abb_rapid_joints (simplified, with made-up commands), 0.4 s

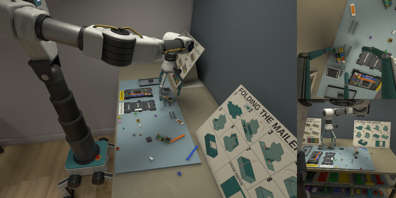R joints 75 19 -92 60 -99 82 50, 597 -54 75, -7 -4 -100, -99 15 6, 118, tips 0 -65 200, 57 33 200, -57 33 200. Torso joints 523. Base. Camera 430 -807 633, 6 79 -61, 99 -11 -4
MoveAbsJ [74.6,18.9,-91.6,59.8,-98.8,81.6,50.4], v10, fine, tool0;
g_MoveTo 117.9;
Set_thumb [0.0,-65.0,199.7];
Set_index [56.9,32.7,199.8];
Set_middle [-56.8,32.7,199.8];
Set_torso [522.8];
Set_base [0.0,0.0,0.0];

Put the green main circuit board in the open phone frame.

MoveAbsJ [73.5,12.4,-92.6,48.0,-97.6,83.1,27.6], v150, fine, tool0;
g_MoveTo 83.6;
Set_thumb [0.0,-45.9,199.8];
Set_index [40.5,23.0,199.8];
Set_middle [-40.5,23.0,199.8];
Set_base [0.0,0.2,0.0];
